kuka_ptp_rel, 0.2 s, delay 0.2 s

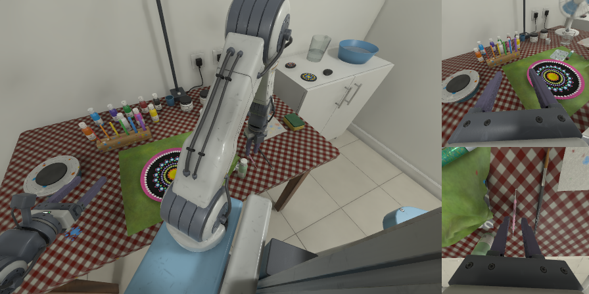R joints 98 38 118 0 24 133, 226 -563 37, 0 0 -100, -78 -62 0, 26. L joints -30 32 136 135 60 9, 618 -177 190, 32 -88 -36, -94 -34 0, 60. Torso joints 644. Camera 187 -72 631, 22 -60 -76, -94 -34 0

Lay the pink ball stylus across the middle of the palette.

R: PTP_REL {A1 -0.12, A2 1.04, A3 0.10, A4 0.05, A5 -1.17, A6 -0.43}
